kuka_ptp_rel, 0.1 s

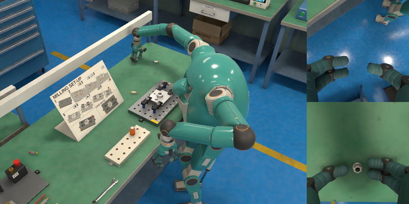R joints 39 83 -55 48 104 -69 -83, 354 -709 2, 1 0 -100, 59 81 0, 30, tips 0 -24 130, 12 23 131, -12 23 131. L joints 78 114 -79 133 -80 73 -126, 278 401 164, 1 0 -100, -95 -30 -1, 30, tips 0 24 130, 12 -23 131, -12 -23 131. Torso joints 488. Base. Camera 431 1265 1311, -8 -75 -66, -100 9 1

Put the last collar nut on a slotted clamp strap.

R: PTP_REL {A1 0.01, A2 -0.13, A3 0.00, A4 -0.15, A5 -0.04, A6 0.03, A7 -0.06}
L: GRIP(30.3)
